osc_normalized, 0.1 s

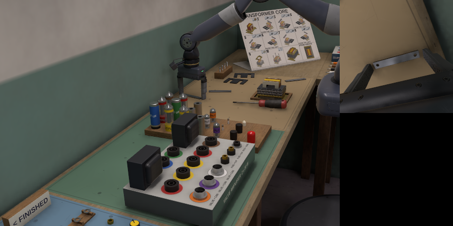R 667 68 812, 1 1 -100, 97 -26 0, 110. Base. Camera 28 1426 1329, 45 -81 -37, -89 -46 -7

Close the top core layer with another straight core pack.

[0.000, 0.000, 0.000, 0.000, 0.000, 0.000, -0.56, 0.000, 0.000, 0.000]
